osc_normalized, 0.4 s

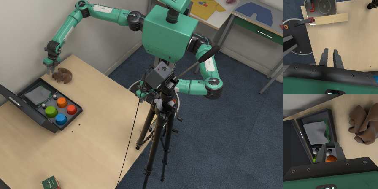R 573 -667 156, 39 -8 -92, -90 19 -40, 27. L 506 39 222, 0 -1 -100, 91 -42 0, 16. Base. Camera 1294 264 1418, -56 -17 -81, -43 90 11

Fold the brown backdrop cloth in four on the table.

[-0.217, 0.009, -0.118, 0.037, 0.139, -0.321, 0.45, 0.000, 0.000, 0.000, 0.000, 0.000, 0.000, 0.71, 0.000, 0.000, 0.000]
